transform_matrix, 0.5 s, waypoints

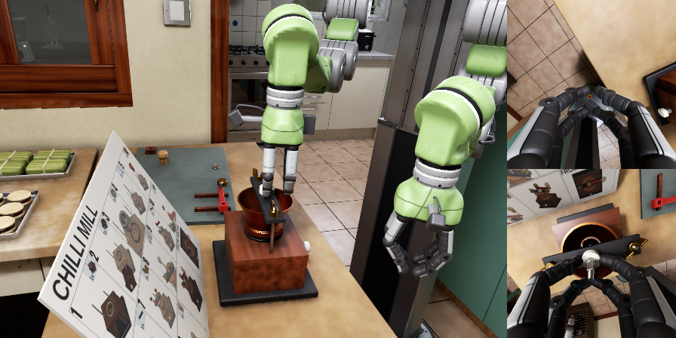R 558 122 192, 0 0 -100, -61 -79 0, 21, tips 18 -18 147, 18 18 146, -18 5 146, -18 -5 146. L 435 329 116, 0 0 -100, 59 -81 0, 4, tips 18 10 147, 18 -10 147, -18 -10 147, -18 10 147. Base. Camera 935 569 490, -53 -74 -42, -82 57 5
right matrix: 0.793 -0.609 0.001 0.558 -0.609 -0.793 0.000 0.122 0.001 -0.001 -1.000 0.192; gripper: 0.021; thumb: 0.018 -0.018 0.147; index: 0.018 0.018 0.146; middle: -0.018 0.005 0.146; ring: -0.018 -0.005 0.146
left matrix: 0.808 0.590 -0.002 0.435 0.590 -0.808 -0.003 0.329 -0.004 0.001 -1.000 0.116; gripper: 0.004; thumb: 0.018 0.010 0.147; index: 0.018 -0.010 0.147; middle: -0.018 -0.010 0.147; ring: -0.018 0.010 0.147
base: 0.000 0.000 0.000

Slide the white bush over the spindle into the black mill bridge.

right matrix: 0.792 -0.611 -0.004 0.557 -0.611 -0.792 -0.003 0.122 -0.001 0.005 -1.000 0.187; gripper: 0.006; thumb: 0.018 -0.006 0.142; index: 0.018 0.002 0.140; middle: -0.018 -0.009 0.139; ring: -0.018 0.009 0.139
left matrix: 0.808 0.590 -0.002 0.435 0.590 -0.808 -0.002 0.329 -0.003 0.000 -1.000 0.116; gripper: 0.003; thumb: 0.018 0.010 0.146
